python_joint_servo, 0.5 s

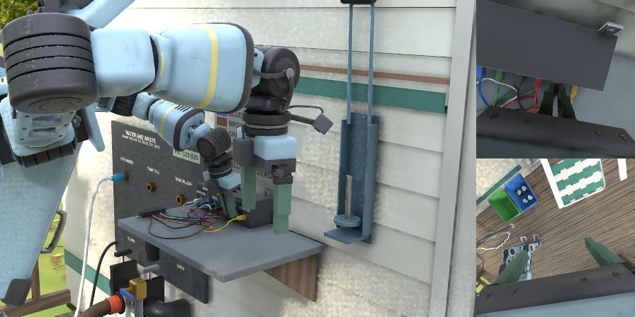R joints 37 113 -10 116 112 -84 20, 349 -480 286, 0 0 -100, 0 -100 0, 110. L joints 108 42 -107 93 68 -66 77, 571 262 41, 26 9 -96, 30 -95 -1, 10. Torso joints 438. Base. Camera -4 -1292 568, 35 91 -22, 93 -36 1
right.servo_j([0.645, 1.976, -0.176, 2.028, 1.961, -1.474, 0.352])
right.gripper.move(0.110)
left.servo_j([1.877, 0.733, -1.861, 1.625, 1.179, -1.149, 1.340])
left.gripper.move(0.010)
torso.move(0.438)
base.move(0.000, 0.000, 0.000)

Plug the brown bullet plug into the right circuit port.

right.servo_j([0.622, 1.974, -0.156, 2.021, 1.960, -1.474, 0.355])
left.servo_j([1.869, 0.708, -1.852, 1.550, 1.183, -1.136, 1.296])
left.gripper.move(0.000)
